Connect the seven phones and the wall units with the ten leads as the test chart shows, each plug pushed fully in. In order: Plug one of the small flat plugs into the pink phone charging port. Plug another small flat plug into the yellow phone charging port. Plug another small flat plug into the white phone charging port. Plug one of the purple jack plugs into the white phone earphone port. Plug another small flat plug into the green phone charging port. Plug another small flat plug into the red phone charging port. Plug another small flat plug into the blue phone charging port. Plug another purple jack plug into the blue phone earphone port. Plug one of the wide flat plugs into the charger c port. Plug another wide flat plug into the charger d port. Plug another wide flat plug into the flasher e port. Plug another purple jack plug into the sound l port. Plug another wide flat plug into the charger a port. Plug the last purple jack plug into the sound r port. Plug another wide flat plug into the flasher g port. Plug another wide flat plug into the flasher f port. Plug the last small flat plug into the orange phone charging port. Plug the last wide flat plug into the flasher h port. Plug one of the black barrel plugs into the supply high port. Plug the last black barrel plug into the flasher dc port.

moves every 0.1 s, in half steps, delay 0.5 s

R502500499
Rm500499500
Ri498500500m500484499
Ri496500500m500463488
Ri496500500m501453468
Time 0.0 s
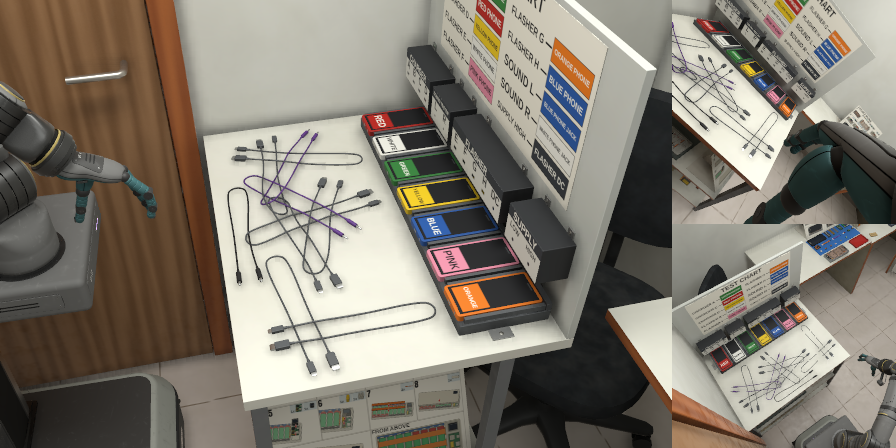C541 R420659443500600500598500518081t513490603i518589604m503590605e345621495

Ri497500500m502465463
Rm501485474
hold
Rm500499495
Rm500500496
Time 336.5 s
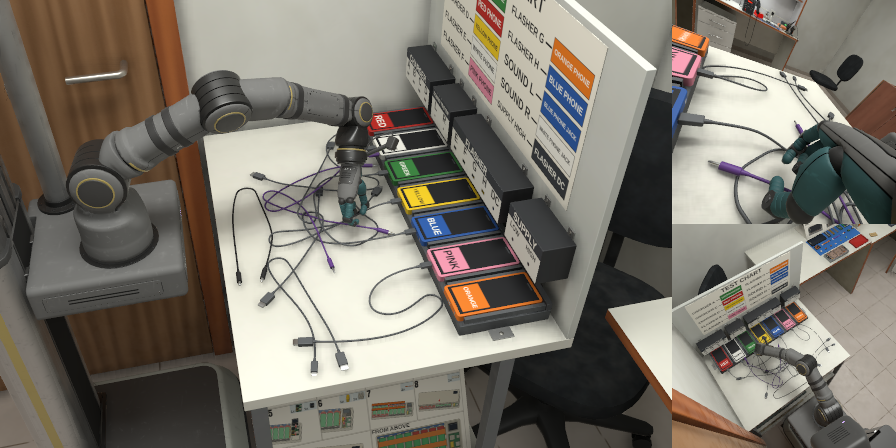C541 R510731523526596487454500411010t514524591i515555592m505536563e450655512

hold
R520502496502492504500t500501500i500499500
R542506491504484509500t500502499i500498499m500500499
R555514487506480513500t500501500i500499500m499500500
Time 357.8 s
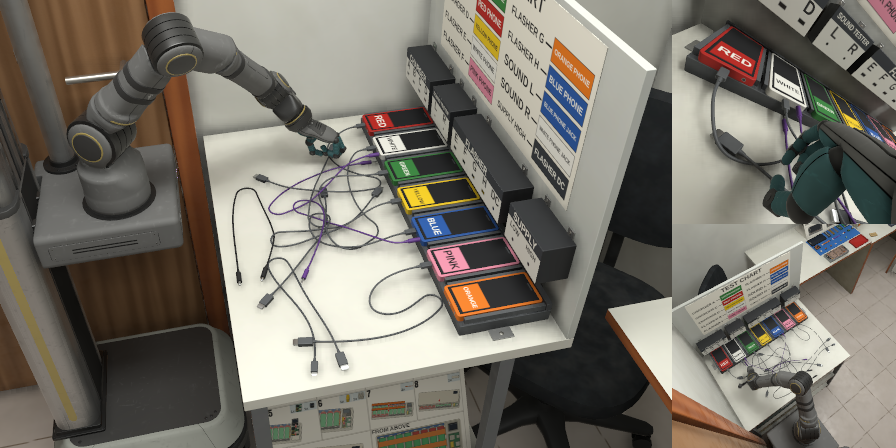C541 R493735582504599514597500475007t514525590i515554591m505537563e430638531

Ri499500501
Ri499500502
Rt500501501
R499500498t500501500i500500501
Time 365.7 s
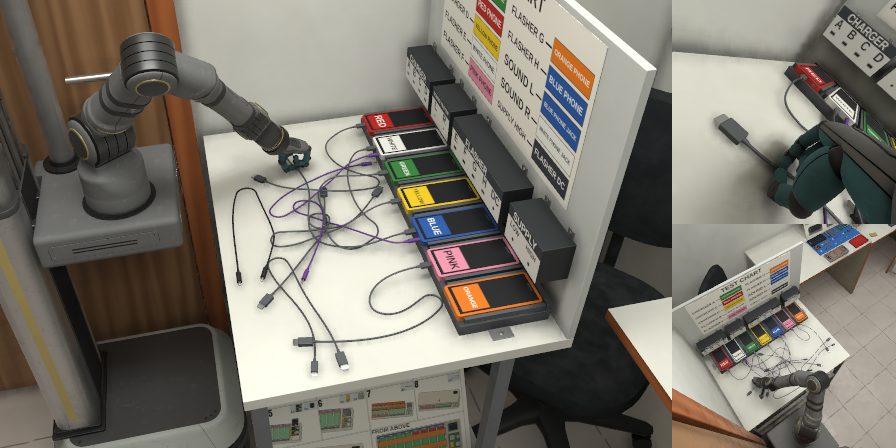C541 R475739578494599512590500543000t515533591i516544592m506538553e422638513

Rt500495500i499507499m500500505
Rt499488500i498514500m500501506
Rt499487501i498514500m500499507
Rm500498504
Rt500496500m500499503
Ri500501500
hold
R502496499
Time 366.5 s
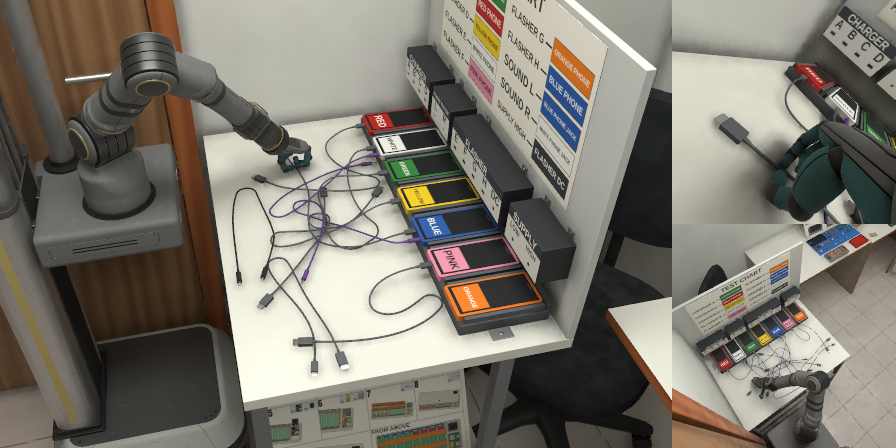C541 R474739578494599512590500543007t514526590i515553591m506538558e422638513

R502492499
R502480499
R500466500
R499452498
R499440498
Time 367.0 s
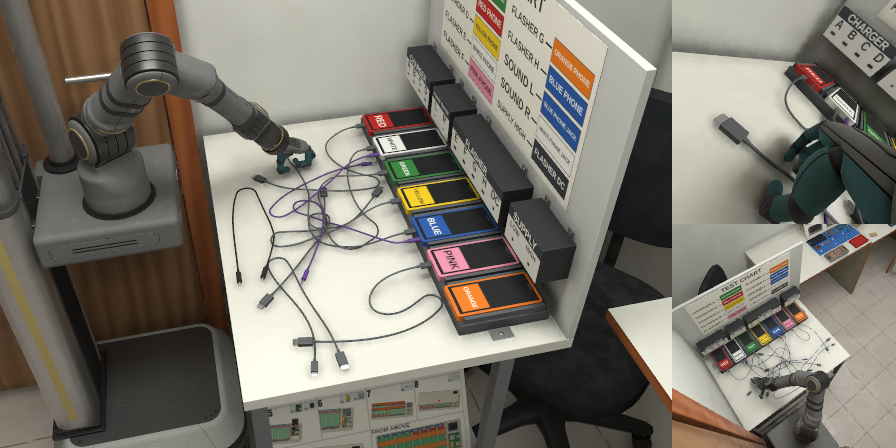C541 R475739578494599512590500543016t514520590i514559591m506537562e422638513

R500442500
R503460501
R503480501
hold
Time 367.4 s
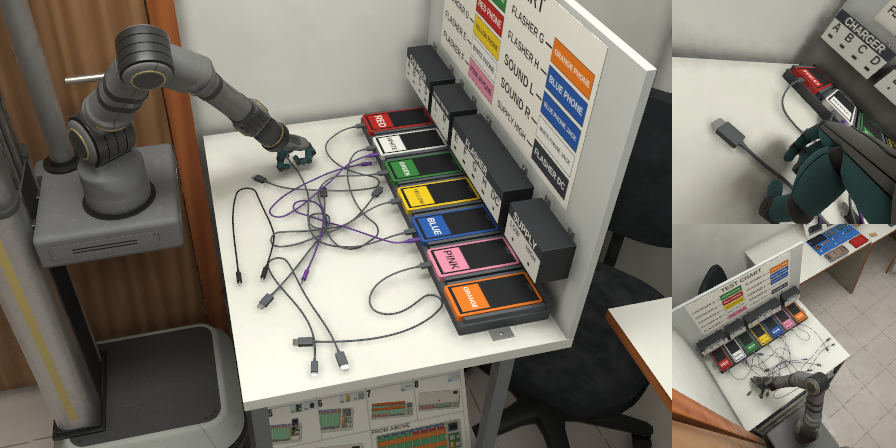C541 R475735578494599512590500543016t514520591i514559591m506537562e417632519

hold
hold
hold
hold
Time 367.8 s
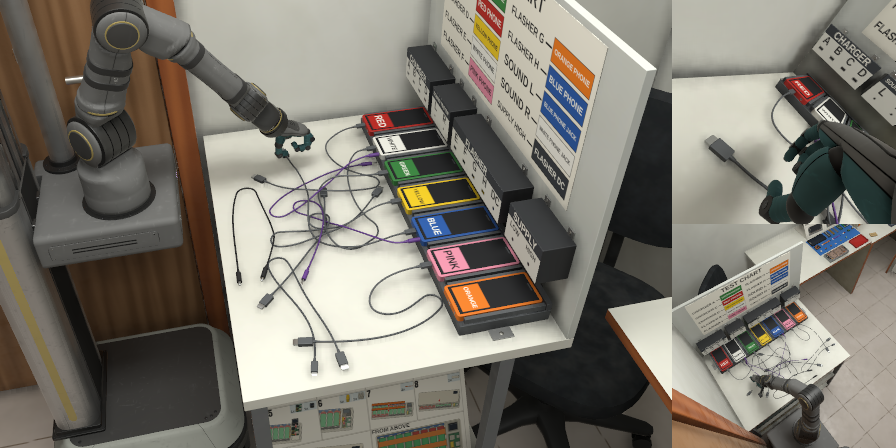C541 R474727578494599512590500543016t514520591i514559591m506537562e407624532

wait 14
R506474493494496496500
R512450486487492490500
R525440476474486481500
R540450466463482470500
R552462460457478462500
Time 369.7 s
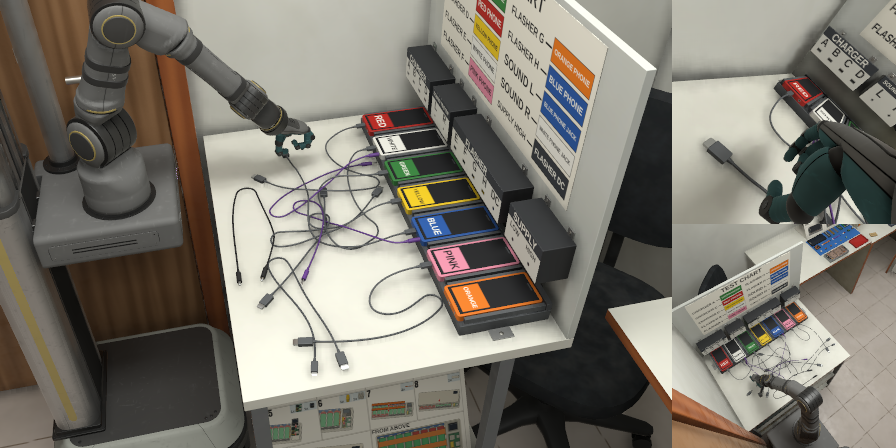C541 R475727578494599512590500543016t514520591i514559591m506537562e407624532

R560472461456474458500
R560478468457472455500e504504520
R561484476457472455500
R561486485460470452500
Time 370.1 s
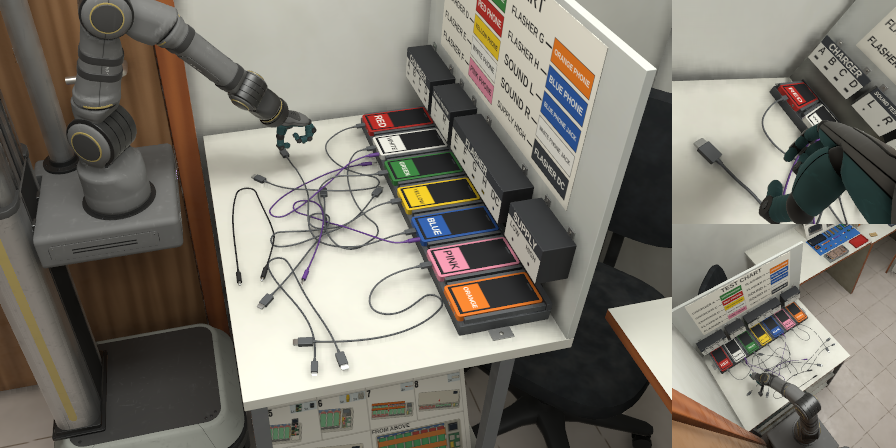C541 R476721575499600505588498547016t514520591i514559591m506537562e400622538

R560488487459468450500
R556492493463466450500
R552494504466466451500
R547498513469464452500
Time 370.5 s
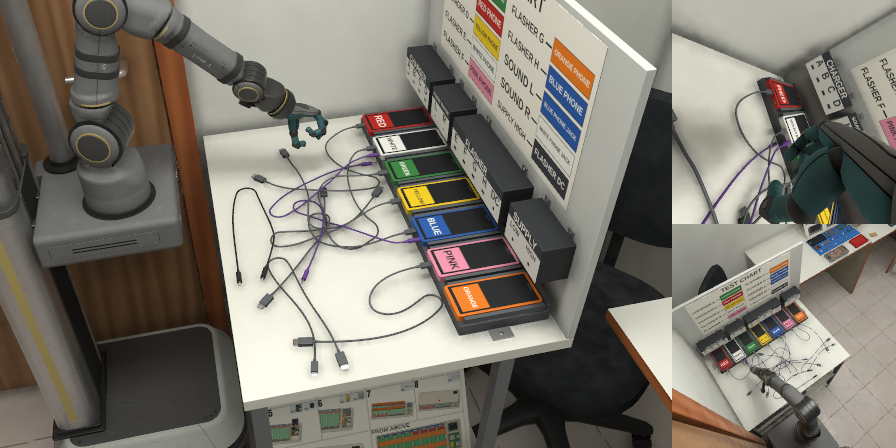C541 R487715568523596482580492560016t514520591i514559591m506537562e399622540

R541498519471462454500
R535500526473458453500
R527500532474456455500
R519500540477454456500
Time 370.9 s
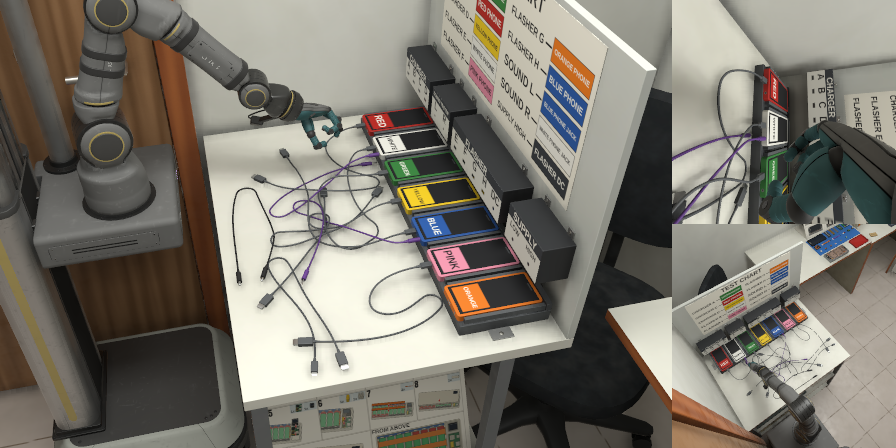C541 R498712566553578468564488576016t514520591i514559591m506537562e403623544

R513500545478452459500
R503502549479450461500
R495504550480446463500
R487502551481444465500
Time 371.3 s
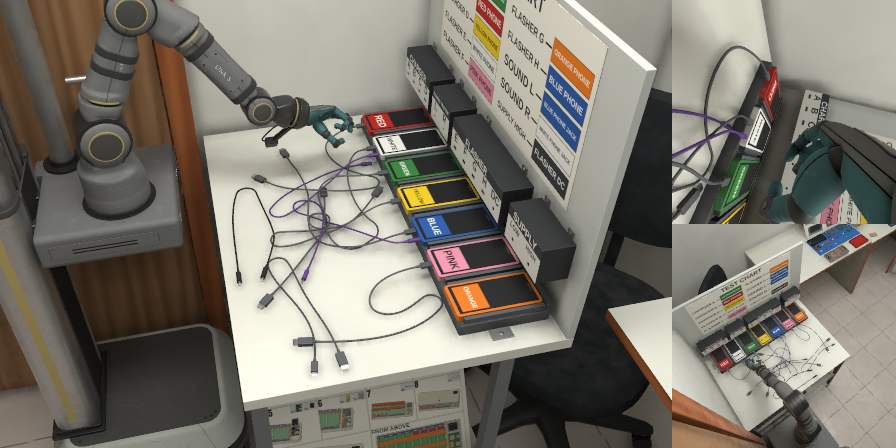C541 R507711569582550472538489592016t514519591i514559591m506537562e413627547

R478502551480444469500
R471502549482442473500
R464502548481440476500
R458502544480438478500
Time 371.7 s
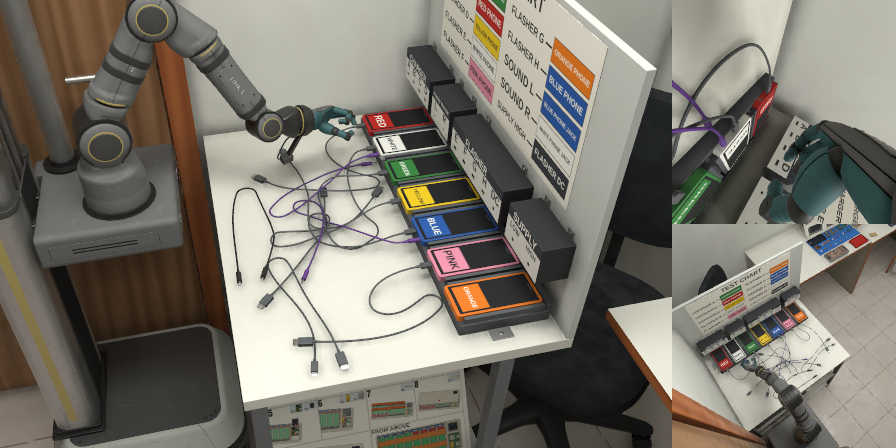C541 R509710577595528490512496599016t514519591i514559591m506537562e418631549

R452502540479438481500
R447502534478438485500
R443500529480438489500
R439500520477438492500
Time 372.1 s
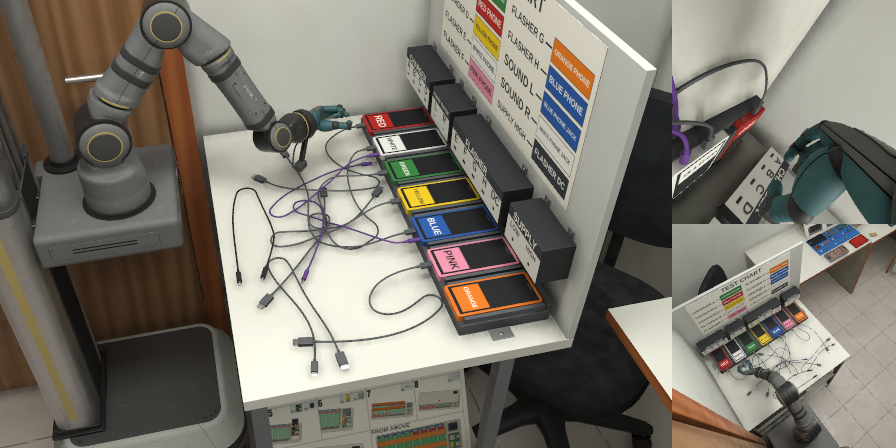C541 R506710587597510520479509597016t514519591i514559591m506537562e424634550

R436500512476436495500
R434500502473436498500
R434502493472438501500
R436502484471440504500
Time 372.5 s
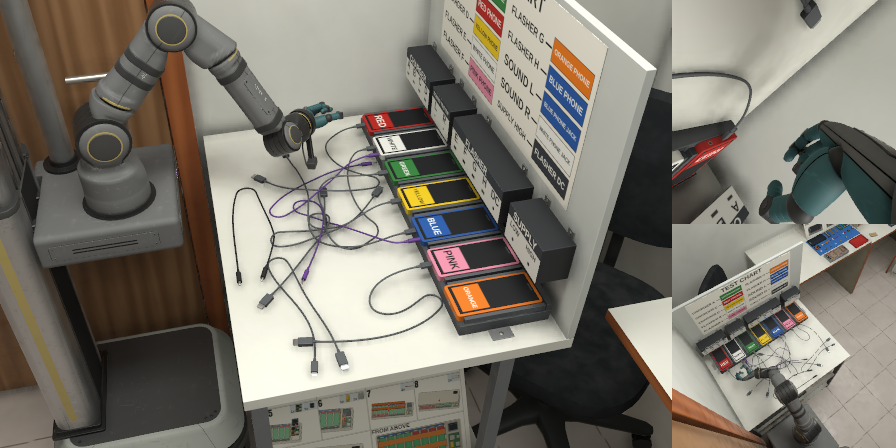C541 R496710596582504558444526578016t514519591i514559591m506537562e425636550

R437502475468440507500
R440502467466440508500
R443502459465442511500
R446504451462444512500
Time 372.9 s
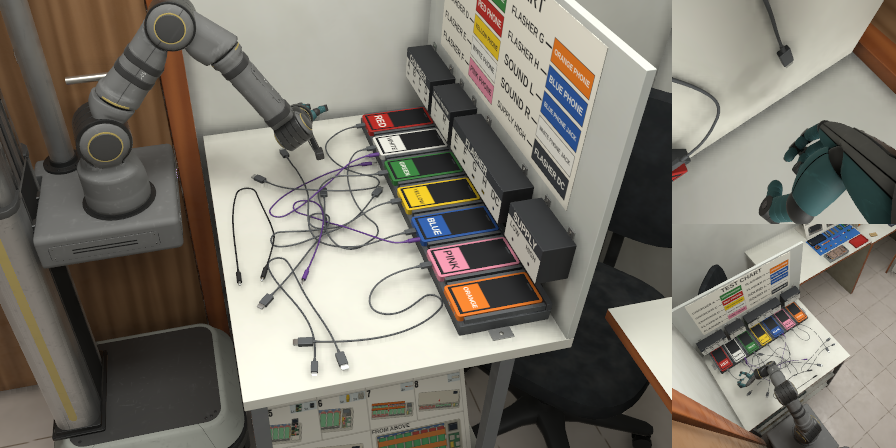C541 R484711599555512583420538547016t514519591i514559591m506537562e425635550

R450504443461446515500
R455506436458448514500
R462508431457450516500
R467512429454454515500
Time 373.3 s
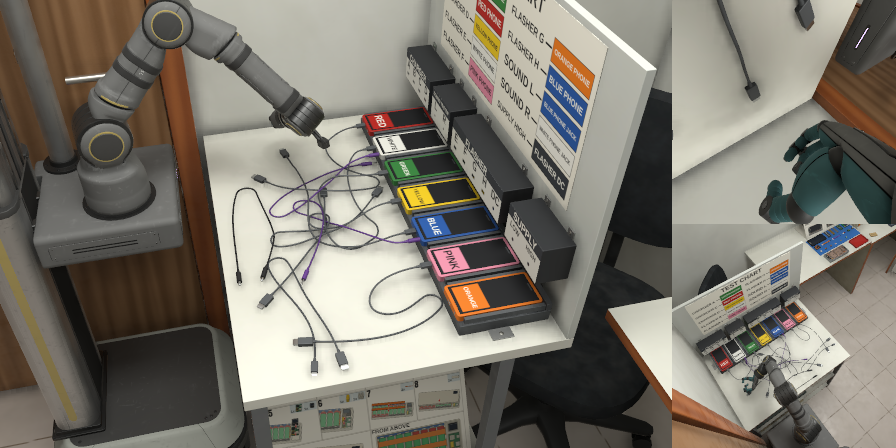C541 R473712596526528592409540514016t514519591i514559591m506537562e424635551

R473518427452456516500
R477536427452460516500
R482554434456464514500
R490568456470476511500
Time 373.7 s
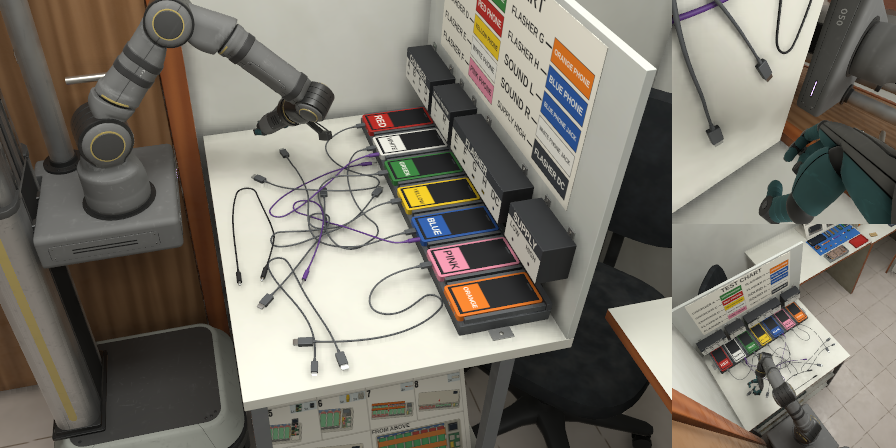C541 R463713587493549587408531475016t514519591i514559591m506537562e424636553

R495570478
R499552494
hold
hold
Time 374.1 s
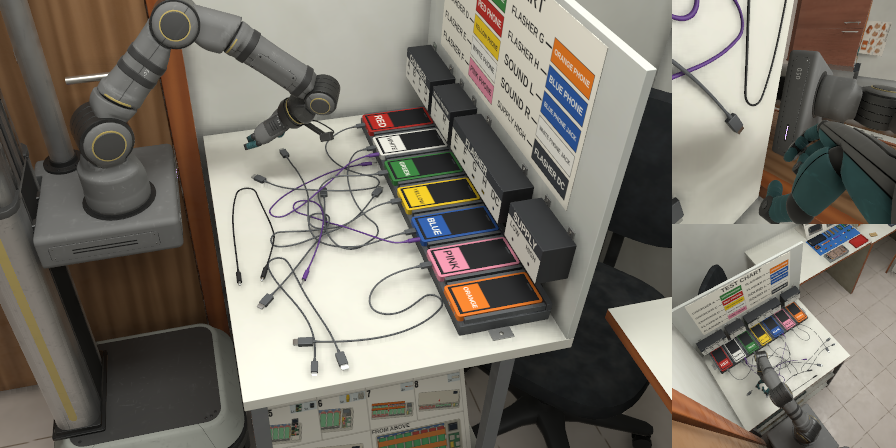C541 R456717573467568565417512445016t514519591i514559591m506537562e426639556

hold
hold
hold
hold
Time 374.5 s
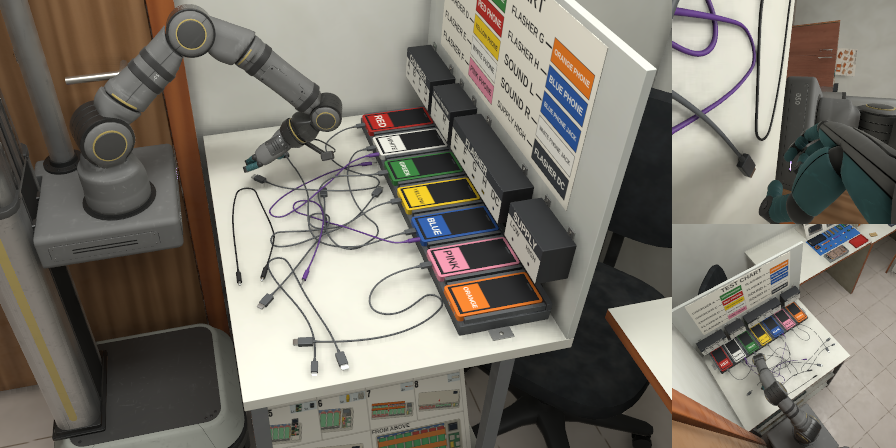C541 R455729567457574552423500436016t514519591i514559591m506537562e431645560

R499510503500496500500
R496522506500494500500
R496532506
R497534503
R500530500500498500500
R500524500
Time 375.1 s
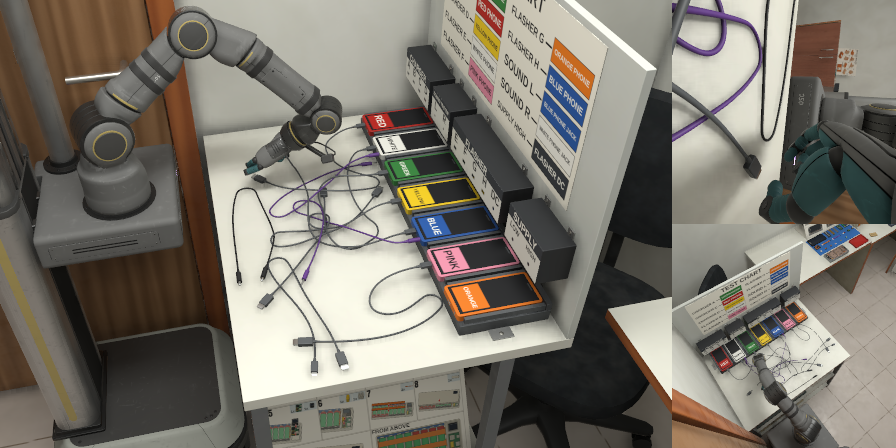C541 R455730567457574552423500436016t514519591i514559591m506537562e431646560

R499518498
R499512498
R501508497
hold
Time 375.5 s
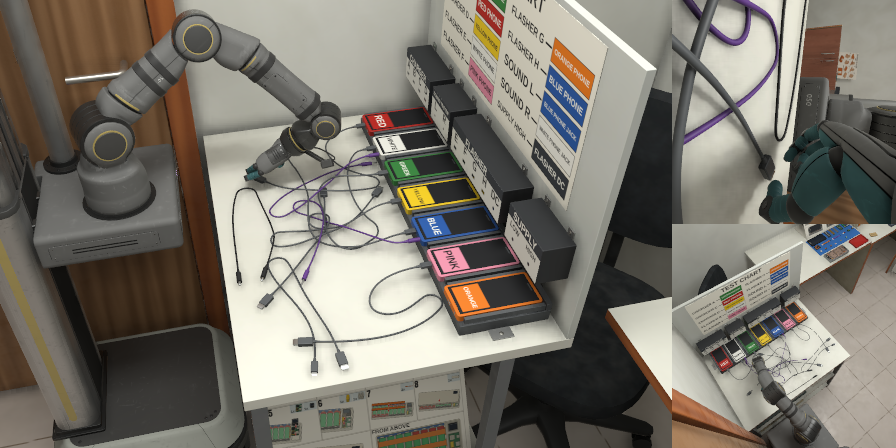C541 R454736568456574550425500434016t514519591i514559591m506537562e433649562

R500502500
hold
hold
hold
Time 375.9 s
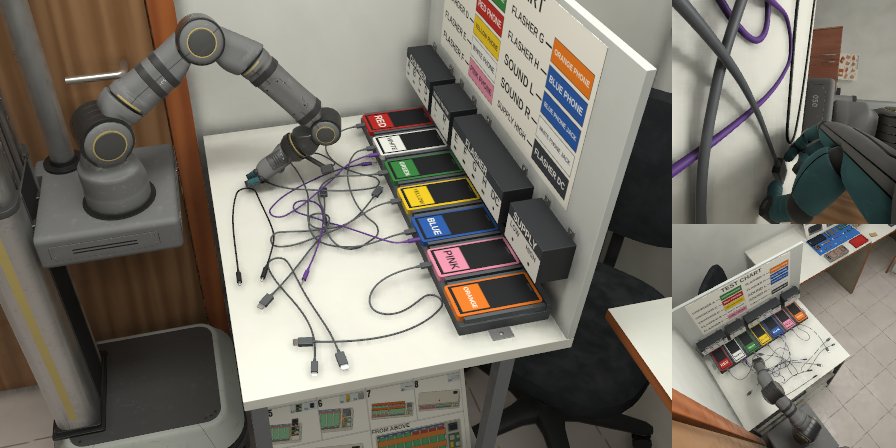C541 R454738568455574550425500434016t514519590i514559591m506537562e434650562

hold
Rt501502500i500498500
Rt501505500i500495500
hold
Ri501495500
Ri501495500
hold
Rt501502500i501496500
Rt501503500i501496500
Rt501500500i500499500
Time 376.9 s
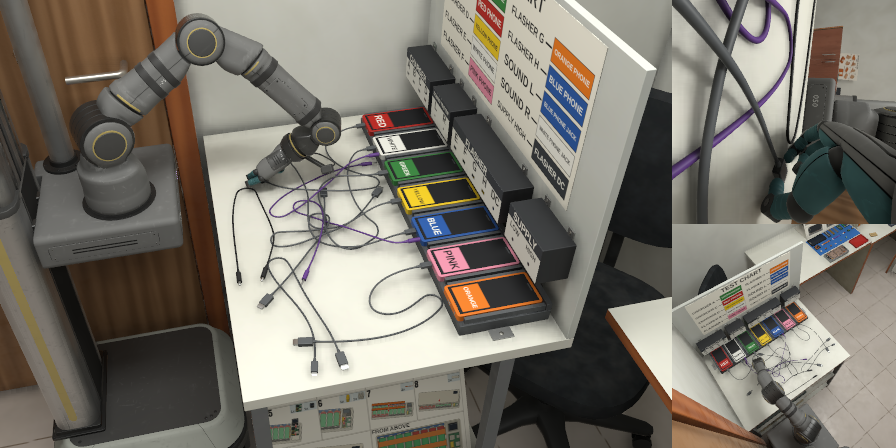C541 R454738568455574550425500434011t514523590i514556591m506537562e434650562

Rt501504498i501495498m500500499
Rt501510495i502489494m500500497
Rt502515493i503485492
Rt501513494m500500497
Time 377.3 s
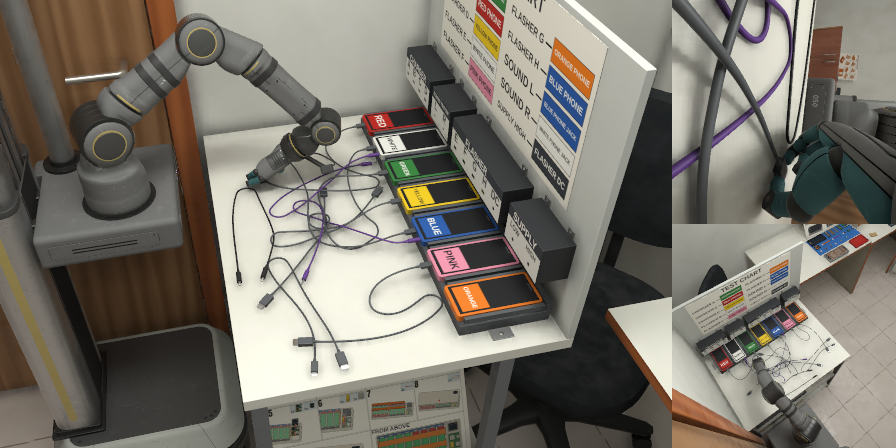C541 R454738568455574550425500434008t514525590i515553591m506537562e434650562

Rt501514494i503485492m500500497
Ri503484491
R500496500m500500497
R502490499
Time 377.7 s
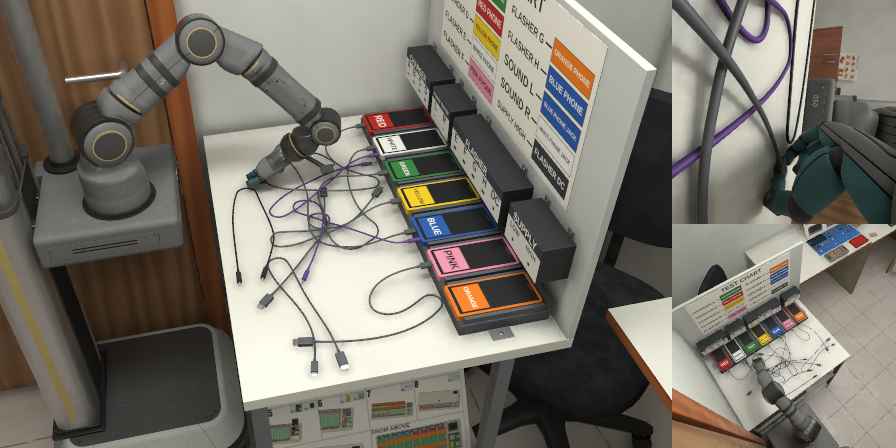C541 R454738568455574550425500434005t515527589i515552591m506537561e434650562

R502482499
R500472500t501511495i501488493m500500498
R500462500t500506497i500492495m500500498
R499458498i500493496m500500498
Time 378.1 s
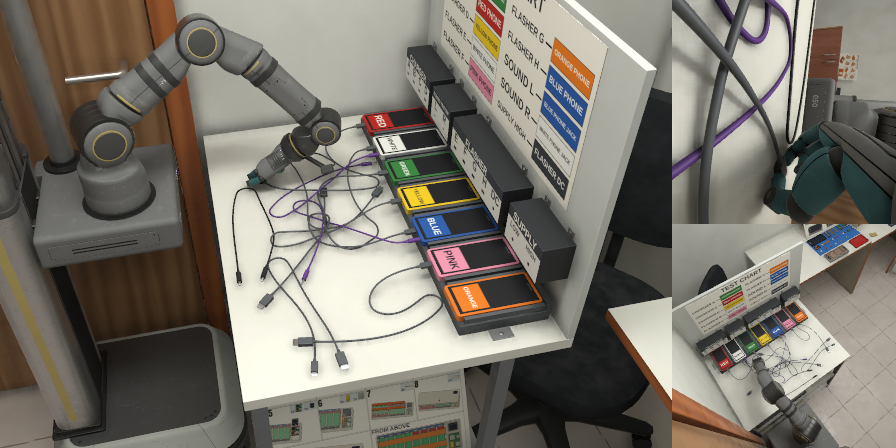C541 R454738568455574550425500434005t515527590i515552591m506537558e434650562

R499468498m500501498
Rt500506498
R502494499
R502498499
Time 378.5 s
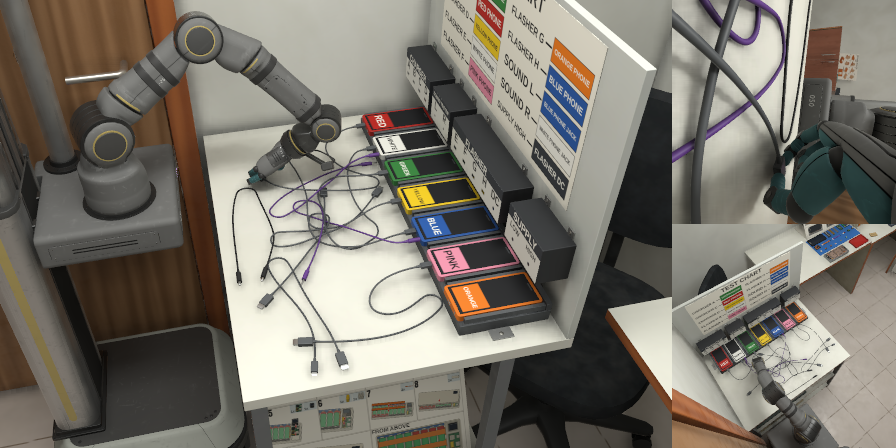C541 R454736568456574550425500434004t515527590i516551592m506537555e433649562

hold
hold
hold
R502498499500502500500
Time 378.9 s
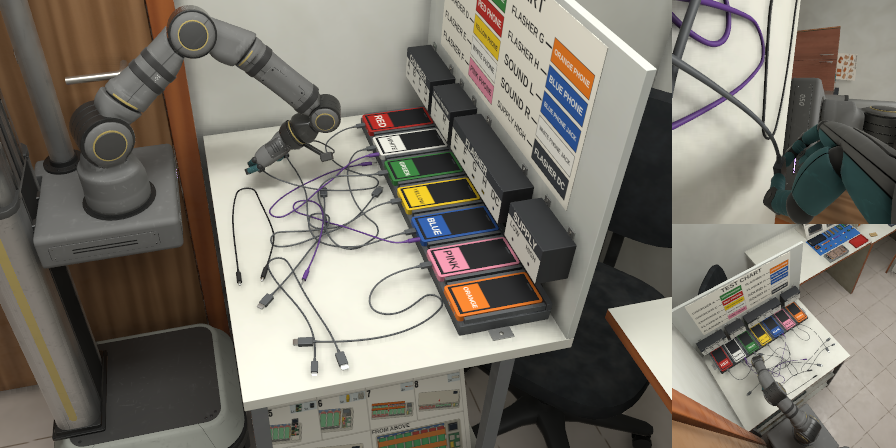C541 R454730568456574550425500434005t515526590i515551592m506538553e431646561

R511486504500512500500
R521474508500524500500
R535460515500538500500
R545454520501548502500
R554450525501554502500
R558452528501556502500t501508497i502491495
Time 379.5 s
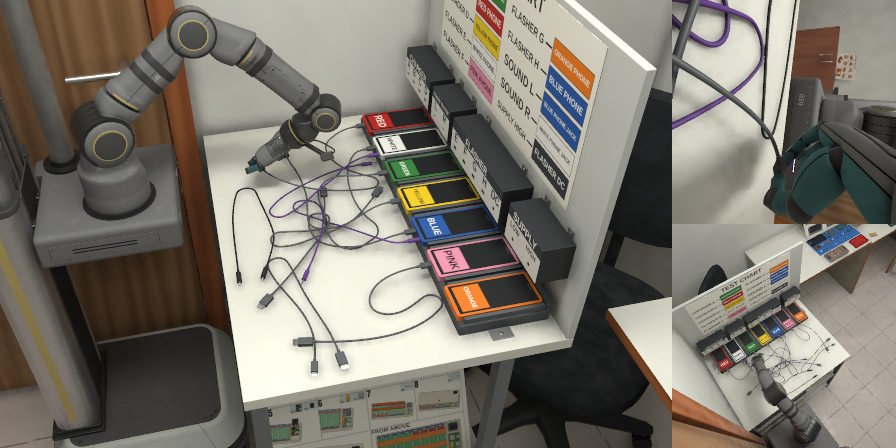C541 R455729568456574551424500435005t515526590i515551592m506538552e431646561

R561456530501558502500t501509496i502490494
R564462531503558501500t501511495i503488492
R564466533503556501500t501513494i503487491
R565470535503556501500t501514493i501486490
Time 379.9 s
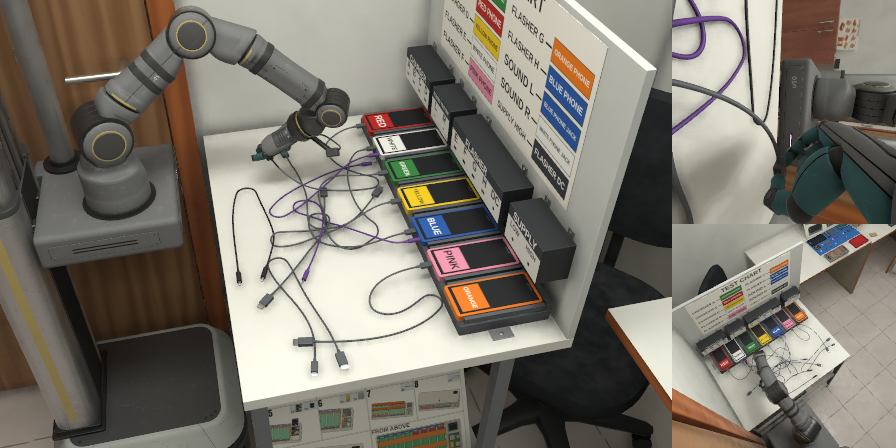C541 R462722572471574560410499457005t514526590i515551592m506538552e432645558

R569472538503556501500t501515493i500485491
R569476538503558501500t502515493
R571478539503558501500i502485490
R571482539503558501500
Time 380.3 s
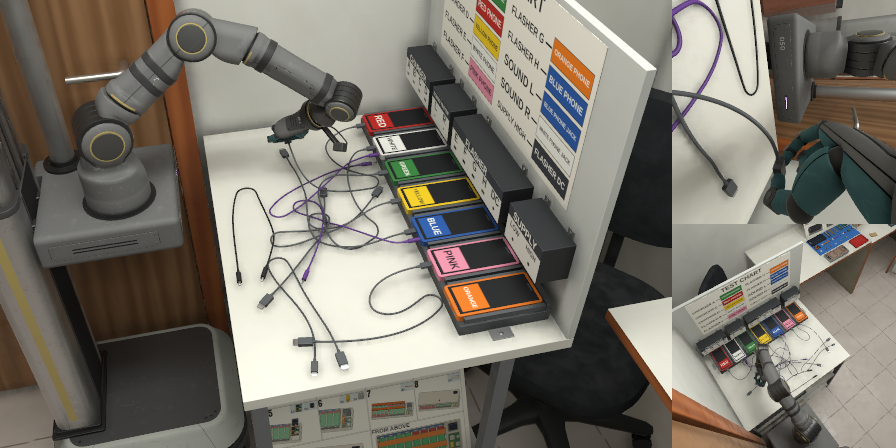C541 R472716577489574566401499486005t515527590i519550591m506538552e433645556

R571484539503558501500
R571488539502558499500
R571488539502558499500
R571490539502558499500
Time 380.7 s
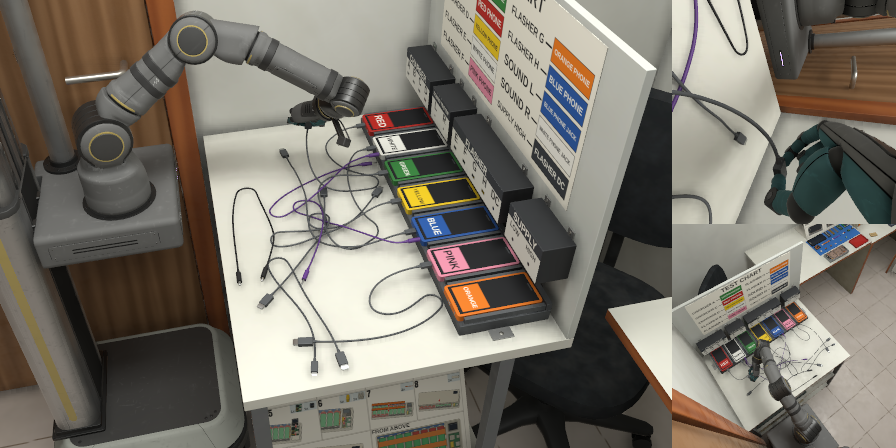C541 R485711584511574567402498519005t514527590i515551592m506538552e434645554

R571492539502558499500
R571496539502558499500
R572498536502556499500
R570498537502556499500
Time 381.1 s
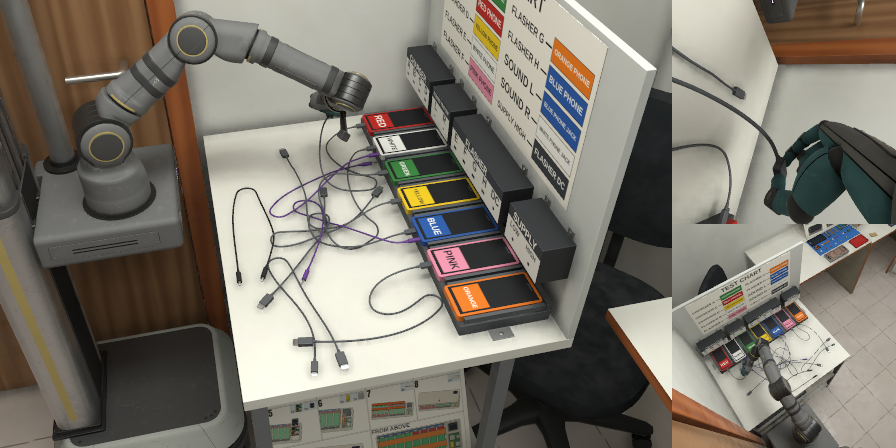C541 R498709591533573560414497551005t514527590i515551592m506538552e434645554

R570498535501558497500
R567498534501558497500
R573500532501552497500
R576500530501542497500
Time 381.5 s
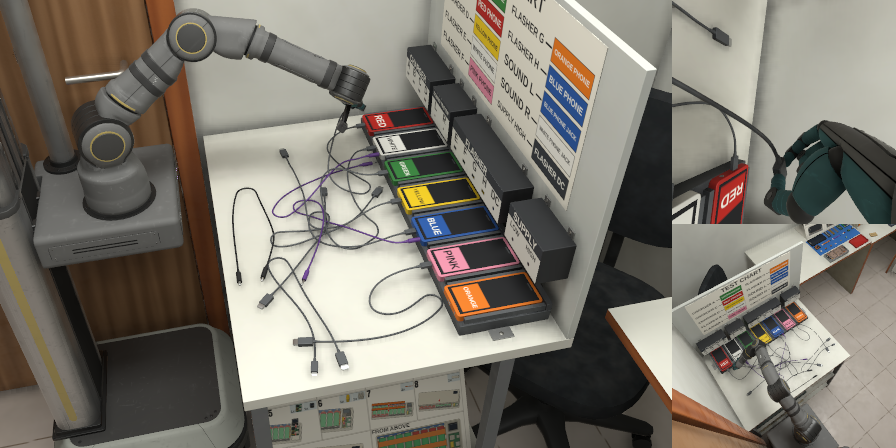C541 R511707597551573546437496577005t514527590i515551591m506538552e433645556

R575502527501528497500
R563500521
R540500513
R519500505
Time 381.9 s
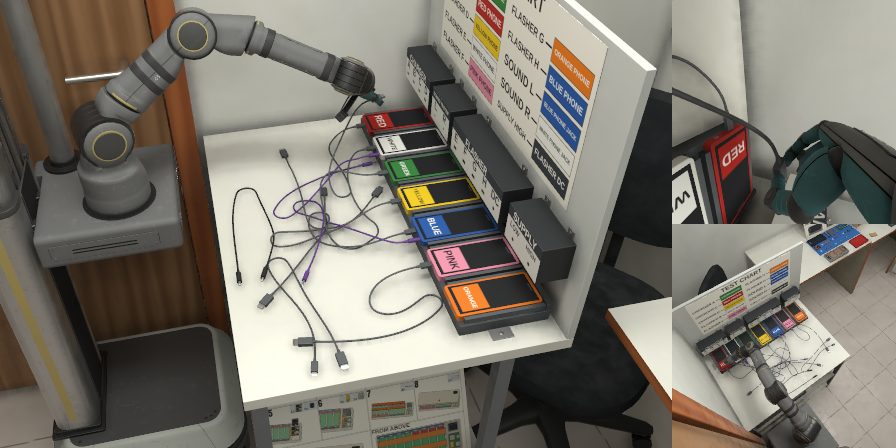C541 R524707603563573527466495594005t514527590i515551591m506538552e432646559

hold
Rt501511495i502488493
Rt501506497i502492495
Ri502493496
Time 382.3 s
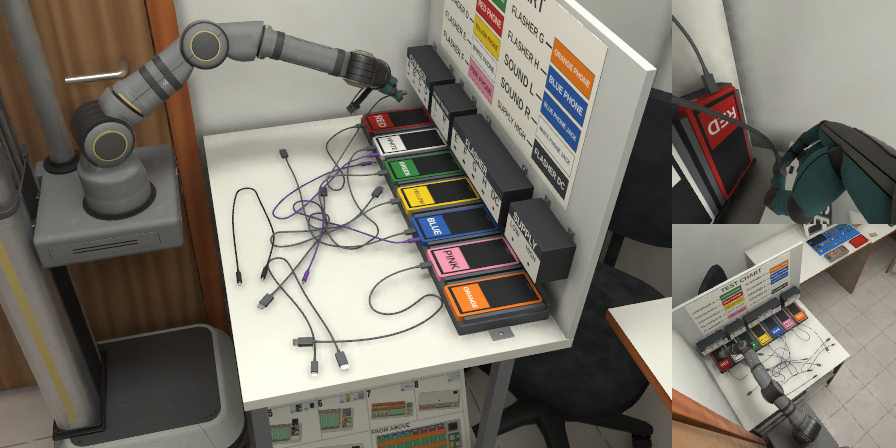C541 R537707607567572517481494598005t514526590i515551591m506538552e437655563

Rt501506498
Ri501493496
hold
hold
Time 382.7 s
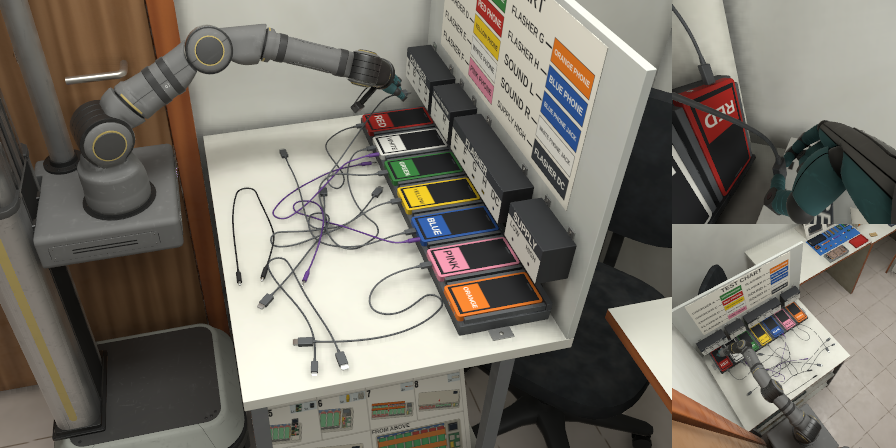C541 R537707607568572517481495598005t514526590i515551591m506538552e437656563

hold
hold
hold
hold
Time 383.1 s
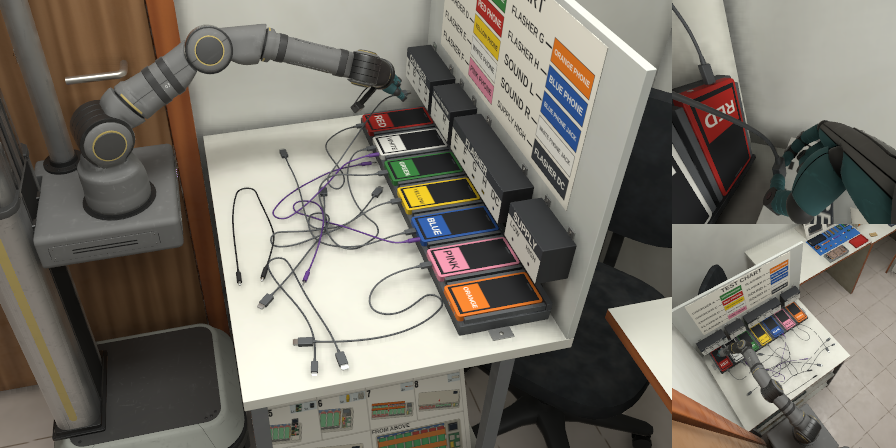C541 R537707607568572517481495598006t515526590i516550591m506538552e437655563

hold
hold
hold
hold
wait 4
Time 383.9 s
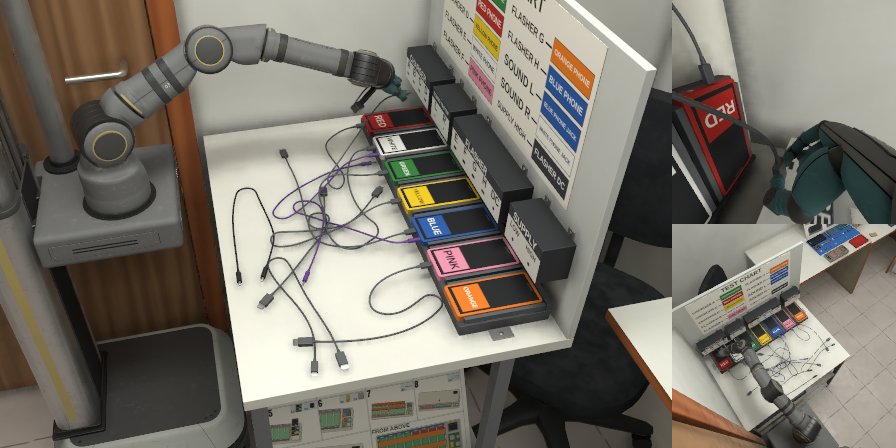C541 R537707607568572517481495598006t515526590i515550591m506538552e437655563

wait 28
R509500501499500503500
R517500504497500503500
R524500505498498505500
R522500506t500507497i501492495
R519500503499498503500t500509496i501491494
R514500503t500511495i502489493
R510498502t500506498i501493496
R509498501
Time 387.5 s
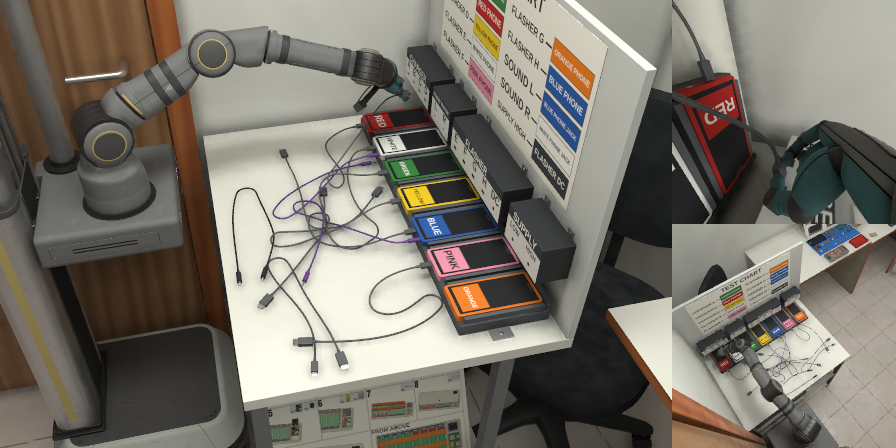C541 R539708607567573516481495598006t515526590i515550591m506538552e439658562

R508498499493500499500
R506498499485500496500
R507500501481502495500t501507497i502492495
R506500499482502495500t500509496i502491494
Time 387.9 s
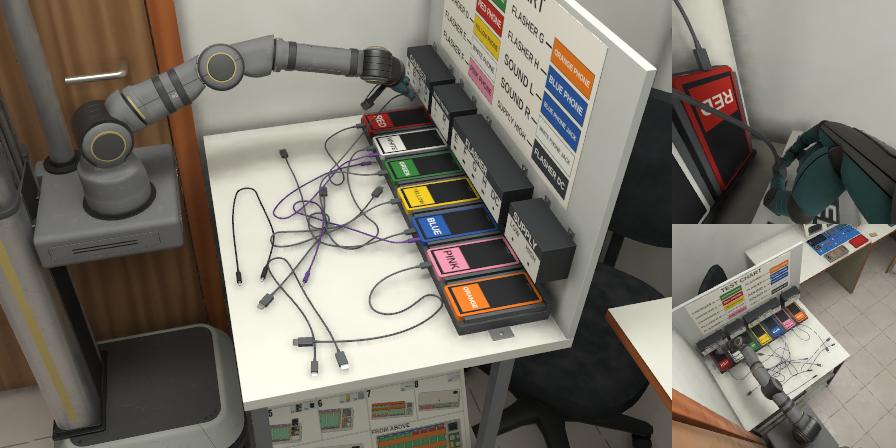C541 R542708608565574517480496598006t514526590i515550591m506538552e442664561

R506500498495500498500t500511496i502489494
R506500498510500502500t500512495i502488493
R507502495524500505500t501514494i503486492
R507502495529500507500t500515493i503485491
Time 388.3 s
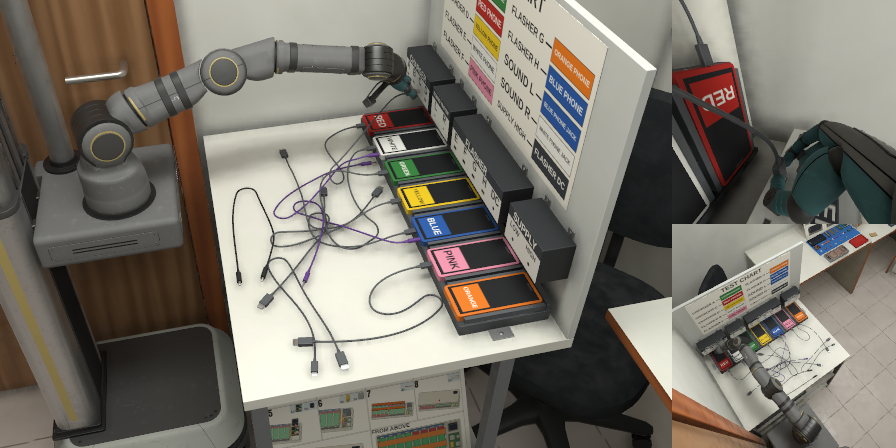C541 R543708608566574513480501598006t515526590i515550591m506538552e443667561

R507502495529500507500
R507502495524500505500
R505502496510502502500t501515493
R506500498495502498500
